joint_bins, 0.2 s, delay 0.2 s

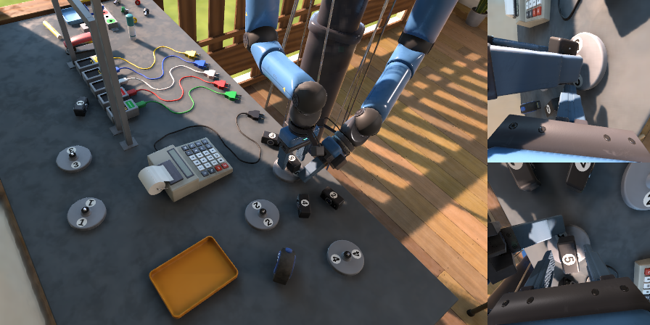R joints -42 4 101 0 -105 167, 357 39 921, 0 0 -100, 83 -56 0, 54. L joints -10 -31 109 38 -33 42, 376 89 896, 67 -46 -59, -49 33 -81, 0. Torso joints 793. Base. Camera 1015 114 1678, -60 -19 -78, -41 91 9

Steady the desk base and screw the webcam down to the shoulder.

128 129 132 128 123 37 146 128 128 128 128 128 128 1 128 128 128 128
